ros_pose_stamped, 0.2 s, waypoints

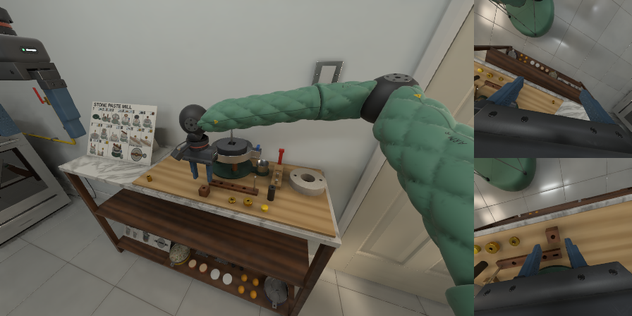R 596 161 96, 1 0 -100, 25 97 0, 46. L 376 346 354, 0 0 -100, 0 100 0, 110. Camera 149 10 446, 86 5 -51, 6 -100 0
right_pose: {position: {x: 0.5956, y: 0.1611, z: 0.0964}, orientation: {x: 0.127, y: 0.992, z: 0.001, w: 0.004}}
right_gripper: {position: 0.0459}
left_pose: {position: {x: 0.3757, y: 0.3464, z: 0.3539}, orientation: {x: 0.000, y: -1.000, z: 0.001, w: 0.001}}
left_gripper: {position: 0.1100}

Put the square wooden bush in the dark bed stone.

right_pose: {position: {x: 0.5956, y: 0.1610, z: 0.0924}, orientation: {x: 0.126, y: 0.992, z: 0.001, w: 0.003}}
left_pose: {position: {x: 0.3758, y: 0.3467, z: 0.3538}, orientation: {x: 0.000, y: -1.000, z: 0.000, w: 0.000}}
